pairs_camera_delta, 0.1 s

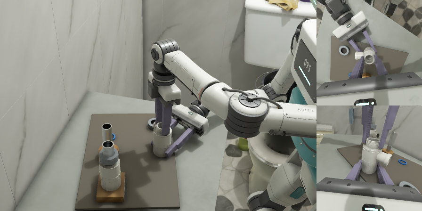R 11 137 1227, -67 63 -38, -72 -42 56, 54. L 13 64 1175, -2 82 58, 39 54 -75, 38. Base. Camera 852, 2 -81 -58

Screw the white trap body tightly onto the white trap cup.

R: position x=+0 y=+1 z=+1 rotation rx=+0.0 ry=+0.2 rz=-0.4 grip=-10 | L: position x=+0 y=-1 z=+1 rotation rx=+0.0 ry=+21.9 rz=+15.7 grip=-6 | base forward=+0 left=+0 turn_left=+0.0
